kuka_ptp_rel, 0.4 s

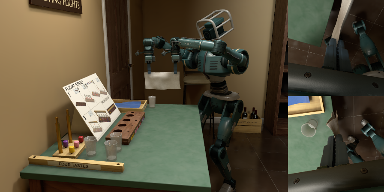R joints 121 25 -116 68 -60 90 -101, 552 -177 229, -1 1 -100, -68 -74 0, 2. L joints 111 6 -89 82 111 -96 35, 420 -48 229, -1 0 -100, -68 -74 1, 2. Torso joints 362. Base. Camera 1648 1127 488, -61 -76 -25, -78 63 -3

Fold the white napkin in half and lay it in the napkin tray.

R: PTP_REL {A1 -0.04, A2 -0.05, A3 0.00, A4 -0.09, A5 0.00, A6 0.01, A7 -0.04}
R: GRIP(0.8)
L: PTP_REL {A1 -0.02, A2 0.00, A3 -0.01, A4 -0.04, A5 -0.01, A6 0.00, A7 -0.05}
L: GRIP(0.5)
SET_base({forward -1.3, left -22.4, turn_left 0.33})
